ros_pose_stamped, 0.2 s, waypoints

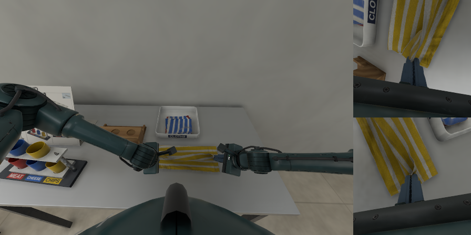R 422 -181 44, 50 34 -80, 86 -25 44, 2. L 419 87 46, 46 -6 -88, -89 -4 -46, 2. Base. Head 0 43. Camera 112 0 583, 73 0 -68, 0 -100 0
right_pose: {position: {x: 0.4221, y: -0.1807, z: 0.0442}, orientation: {x: 0.724, y: 0.611, z: 0.318, w: 0.034}}
right_gripper: {position: 0.0016}
left_pose: {position: {x: 0.4190, y: 0.0874, z: 0.0456}, orientation: {x: -0.694, y: 0.679, z: -0.193, w: 0.143}}
left_gripper: {position: 0.0017}
base: {forward: 0.0000, left: 0.0000, turn_left: 0.000}
head: {pan: -0.001, tilt: 0.750}

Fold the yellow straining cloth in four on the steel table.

right_pose: {position: {x: 0.4141, y: -0.1808, z: 0.0382}, orientation: {x: 0.714, y: 0.622, z: 0.319, w: 0.035}}
right_gripper: {position: 0.0000}
left_pose: {position: {x: 0.4108, y: 0.0874, z: 0.0395}, orientation: {x: -0.692, y: 0.677, z: -0.199, w: 0.149}}
left_gripper: {position: 0.0000}
base: {forward: 0.0001, left: -0.0001, turn_left: 0.000}
